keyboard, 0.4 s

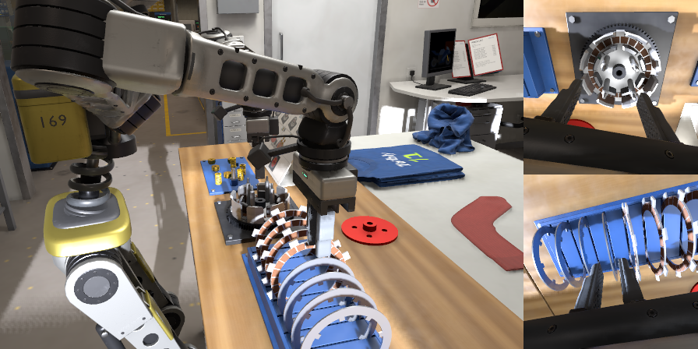R 76 309 503, -1 100 0, -24 0 97, 22. L -10 330 862, 3 100 -5, 0 5 100, 73. Base. Camera 468, -1 37 93, 100 2 0

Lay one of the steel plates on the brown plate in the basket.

R> f6 L> x7
